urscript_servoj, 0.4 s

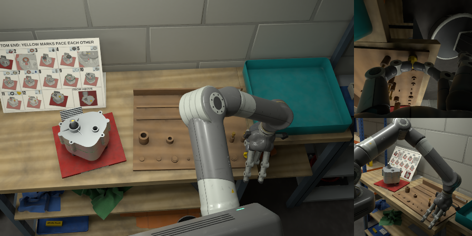R joints -6 62 -53 106 50 71 86, 503 -251 42, 2 17 -98, -99 15 0, 1, tips 0 -14 158, 30 114 166, 0 10 160, -30 116 164. Torso joints 865. Base. Camera -160 240 1441, 52 -15 -84, -21 -98 4
servoj([-0.1097, 1.0810, -0.9325, 1.8468, 0.8746, 1.2360, 1.4979])
rq_move(254)
set_thumb([0.000, -0.014, 0.158])
set_index([0.030, 0.114, 0.166])
set_middle([0.000, 0.010, 0.160])
set_ring([-0.030, 0.116, 0.164])
set_torso([0.865])
set_base([0.000, 0.000, 0.0000])

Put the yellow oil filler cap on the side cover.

servoj([-0.1178, 1.0587, -0.9468, 1.8513, 0.8472, 1.2496, 1.5063])
rq_move(255)
set_thumb([0.000, -0.007, 0.154])
set_index([0.030, 0.102, 0.173])
set_middle([0.000, 0.000, 0.154])
set_ring([-0.030, 0.105, 0.172])
